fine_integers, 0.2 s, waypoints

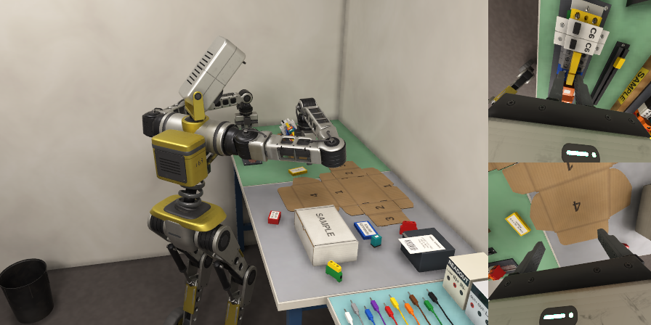R 303 -333 171, 0 0 -100, -77 -64 0, 101. L 565 102 80, 0 0 -100, 65 -76 0, 21. Base. Camera -1124 -938 896, 76 48 -44, 52 -86 -4
30296,-33275,17105,-28385,13391,-7,10147,56461,10165,8020,29478,10815,50,2063,0,0,0

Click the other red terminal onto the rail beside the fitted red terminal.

29036,-38675,16305,-26615,16635,-13,7800,56229,10353,11721,29490,10801,32,2063,0,-4,2
